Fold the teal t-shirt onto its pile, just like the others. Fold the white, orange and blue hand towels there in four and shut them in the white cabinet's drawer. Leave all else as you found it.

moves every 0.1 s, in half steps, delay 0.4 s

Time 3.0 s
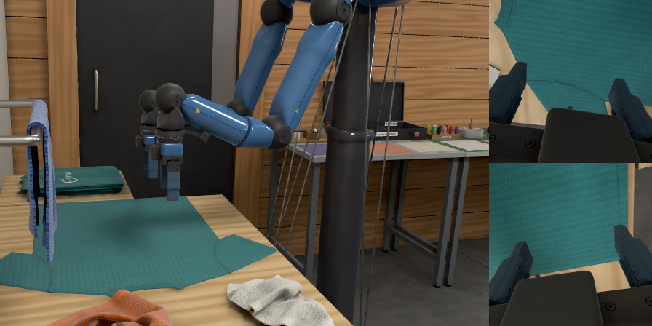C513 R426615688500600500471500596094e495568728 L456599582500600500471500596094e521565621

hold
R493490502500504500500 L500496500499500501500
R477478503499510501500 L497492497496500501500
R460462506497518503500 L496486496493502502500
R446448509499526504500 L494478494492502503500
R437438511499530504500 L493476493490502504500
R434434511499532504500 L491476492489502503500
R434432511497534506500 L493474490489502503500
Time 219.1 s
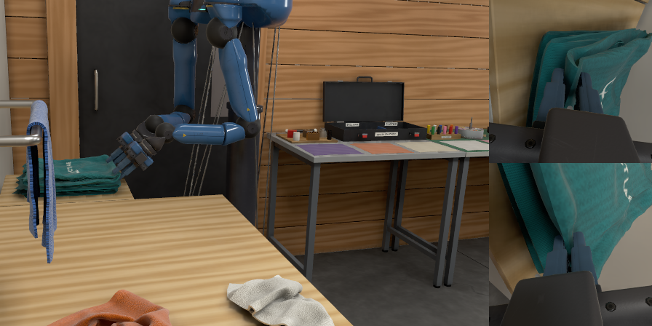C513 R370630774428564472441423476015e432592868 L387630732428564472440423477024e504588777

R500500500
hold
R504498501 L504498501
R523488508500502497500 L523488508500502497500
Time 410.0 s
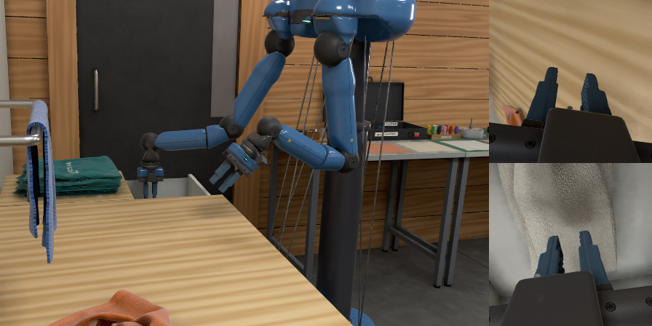C513 R410668777499600502405500470022e488590786 L481612649436573478569568524029e583598700

R504518487510500504500
R511508474506500503500
R514502466504500501500
R512502464504500501500
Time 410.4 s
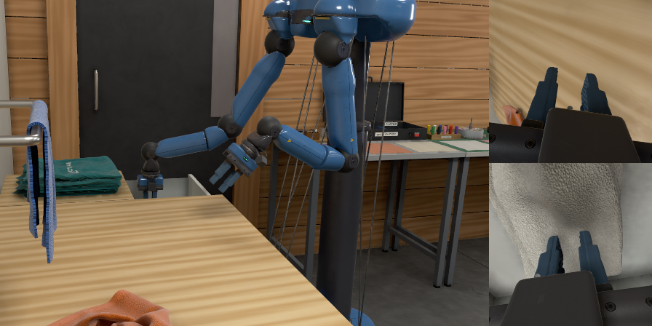C513 R410675778495599513405499470022e486589783 L481612649436573478569568524029e583598700

R512500464
R514500463503500500500
R514500463
R512502464
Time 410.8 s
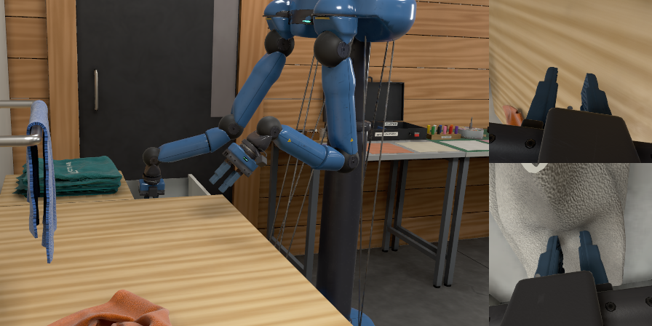C513 R412677773494598517405499470022e488590781 L481612649436573478569568524029e583598700

R512502464
R511500466
R511500472
R510500476
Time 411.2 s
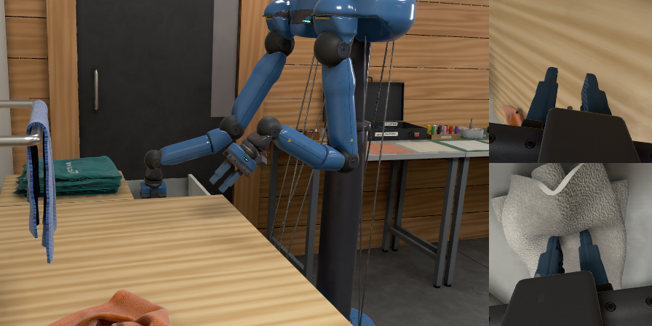C513 R415677765494598519405500470022e489590778 L481612649436573478569568524029e583598700

R507500482
R504500484
R503500491
hold
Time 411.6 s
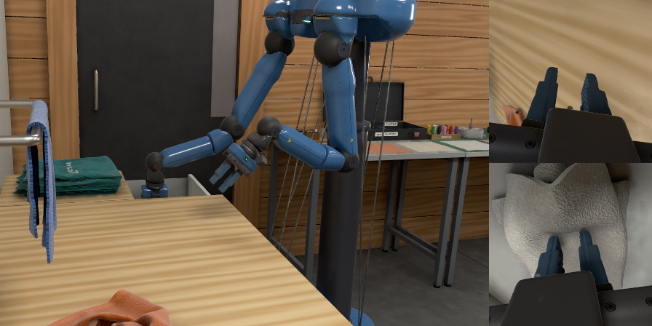C513 R418677757494598519405500470022e490590774 L481612649436573478569568524029e583598700

hold
R500492500497500500534
R501482499494500500500
R500472497491500497500
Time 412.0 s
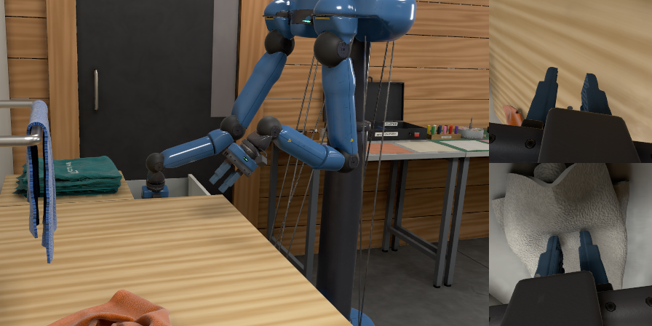C513 R418677755494598519405500470022e490589773 L481612649436573478569568524029e583598700

R501466496490500496500
R501466490487502496500
R505472483487502496500
R507482473486500495500
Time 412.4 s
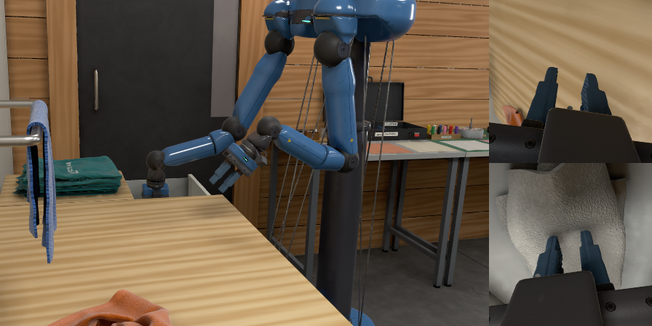C513 R418674755494599515405499470038e492591775 L481612649436573478569568524029e583598700

R509490464483500495500
R511498463484500493500
R511508469489500495500
R505520477493500499500
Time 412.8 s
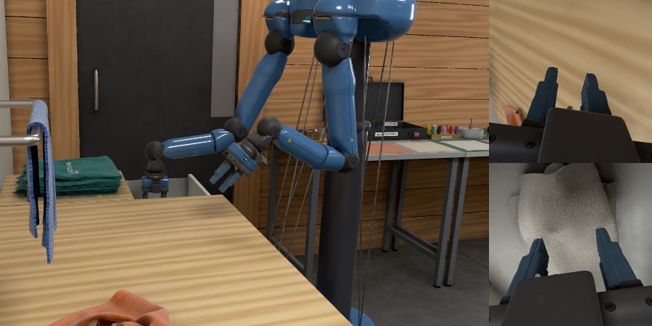C513 R419668751498600505404499470056e493592776 L481612649436573478569568524029e583598700

R503530486
R503536491
R503536491
R503530494
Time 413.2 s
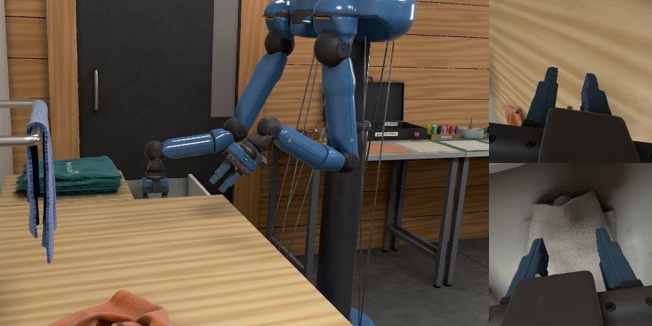C513 R421669744501600496404500471056e493591776 L481612649436573478569568524029e583598700

R501520496
R501510499
hold
hold
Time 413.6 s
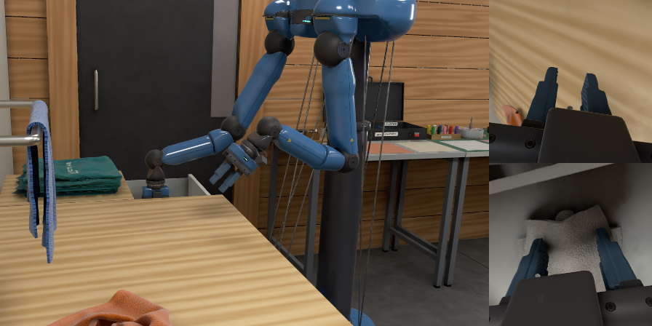C513 R422677742501600495404500471056e490590774 L481612649436573478569568524029e583598700

hold
hold
R500502500
hold
hold
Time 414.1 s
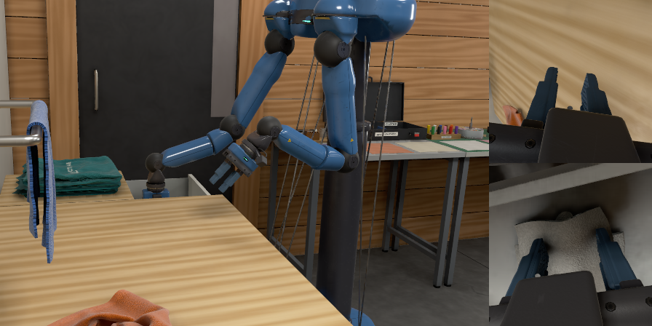C513 R422679742501600495404499471056e489589773 L481612649436573478569568524029e583598700

R500502500
hold
hold
hold
hold
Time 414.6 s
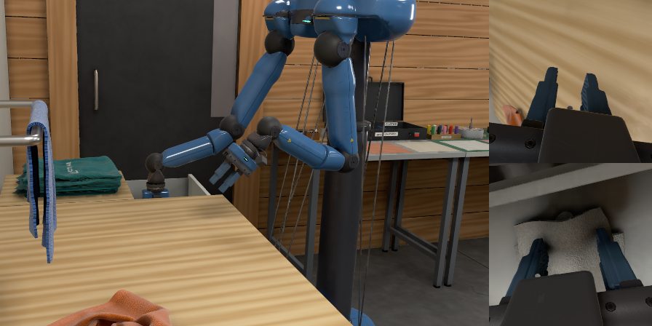C513 R422679742501600495404499471056e489589773 L481612649436573478569568524029e583598700

R501502501499500499508
hold
R500502500500500500500
hold
R500500500500500500508
R500500500
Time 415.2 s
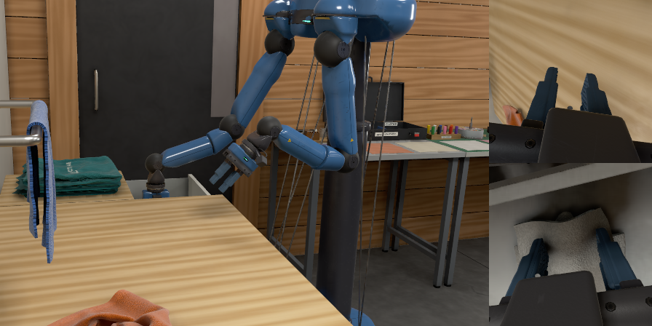C513 R422679742501600495404500471056e489589773 L481612649436573478569568524029e583598700

R500502500
hold
R499502499500500500509
hold
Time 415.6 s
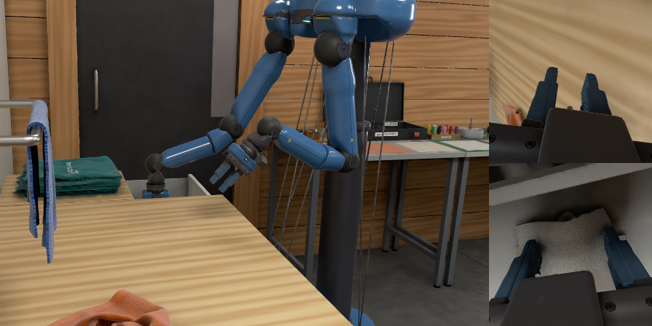C513 R422679742501600495404500471071e489589773 L481612649436573478569568524029e583598700

hold
hold
R500502500
hold
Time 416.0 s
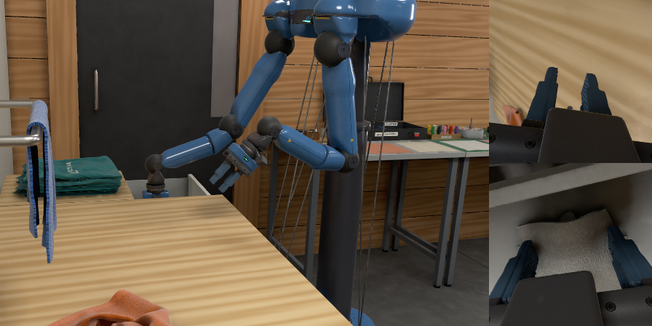C513 R422680742501600495404500471080e488588773 L481612649436573478569568524029e583598700

hold
R500502500
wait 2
R500502500
hold
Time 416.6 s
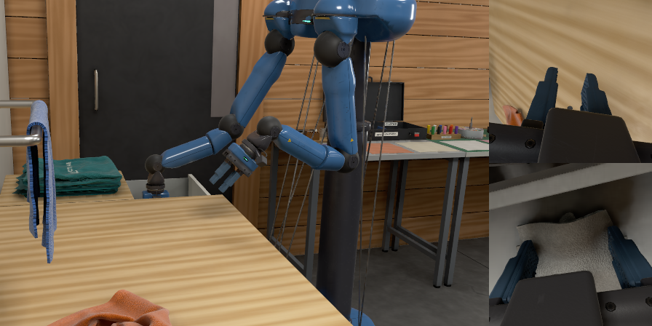C513 R422680742501600495404500471080e488588773 L481612649436573478569568524029e583598700

hold
R500502500
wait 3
R503502500
hold
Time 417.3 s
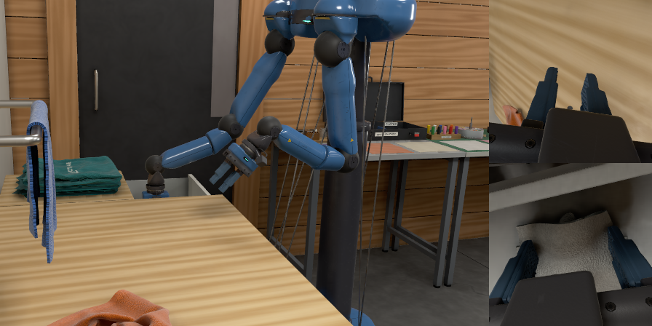C513 R422681742501600495404500471080e488588773 L481612649436573478569568524029e583598700

R500502500
R500504500
hold
hold
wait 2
